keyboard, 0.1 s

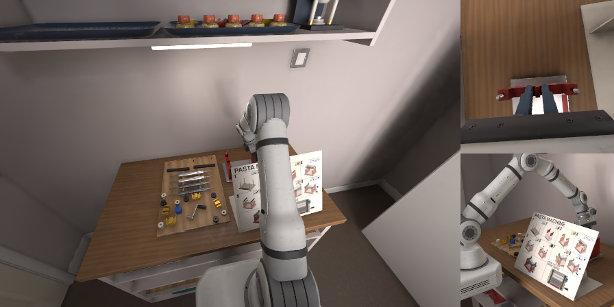R 153 642 693, 37 93 7, 20 0 -98, 16. Base. Camera 1608, 0 67 74, 100 0 0

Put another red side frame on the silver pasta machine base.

> r1 z3
